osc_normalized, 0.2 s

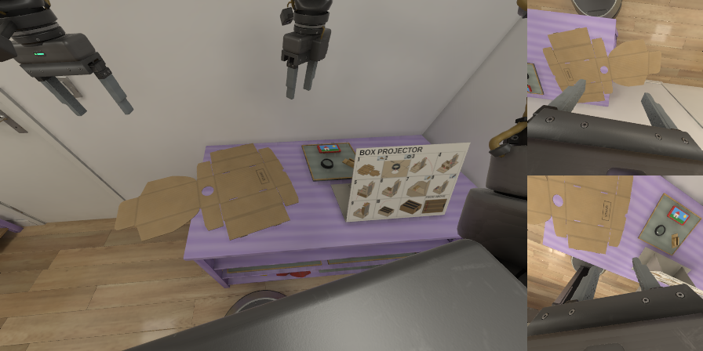R 557 -234 463, 2 0 -100, 47 -88 1, 60. L 552 223 477, 1 -6 -100, 30 95 -6, 100. Base. Head -15 50. Camera 123 -20 670, 62 -17 -76, -26 -97 0

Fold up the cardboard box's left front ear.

[-0.092, 0.004, -0.310, -0.008, -0.012, 0.410, -0.09, -0.004, -0.300, -0.167, -0.067, -0.024, -0.293, -0.82, 0.000, 0.000, 0.000, 0.000, 0.000]
